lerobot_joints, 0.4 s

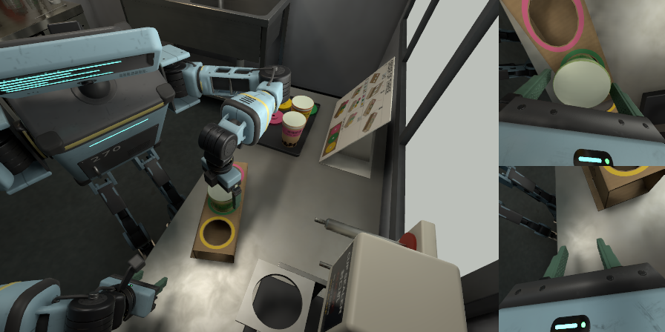R joints 128 41 -102 90 -50 74 -83, 508 -144 72, -31 49 -82, 84 54 0, 55. L joints 131 38 -89 116 -82 92 -12, 447 138 112, 0 0 -100, 100 0 0, 110. Torso joints 330. Base. Camera 801 -117 751, -45 46 -77, 69 73 3
{"right_j1.pos": 128.2, "right_j2.pos": 41.4, "right_j3.pos": -102.3, "right_j4.pos": 89.9, "right_j5.pos": -50.1, "right_j6.pos": 74.5, "right_j7.pos": -82.6, "right_grip.pos": 50, "left_j1.pos": 130.6, "left_j2.pos": 37.8, "left_j3.pos": -89.3, "left_j4.pos": 116.0, "left_j5.pos": -81.8, "left_j6.pos": 92.5, "left_j7.pos": -11.5, "left_grip.pos": 100, "t1.pos": 330.2, "forward.pos": 0.0, "left.pos": 0.0, "turn_left.pos": 0.0}

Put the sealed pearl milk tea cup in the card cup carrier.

{"right_j1.pos": 128.2, "right_j2.pos": 41.4, "right_j3.pos": -102.3, "right_j4.pos": 90.0, "right_j5.pos": -50.1, "right_j6.pos": 74.5, "right_j7.pos": -82.5, "right_grip.pos": 50, "left_j1.pos": 134.1, "left_j2.pos": 41.3, "left_j3.pos": -85.7, "left_j4.pos": 116.2, "left_j5.pos": -76.9, "left_j6.pos": 96.9, "left_j7.pos": -14.5, "left_grip.pos": 100, "t1.pos": 330.2, "forward.pos": -0.1, "left.pos": 0.0, "turn_left.pos": 0.0}
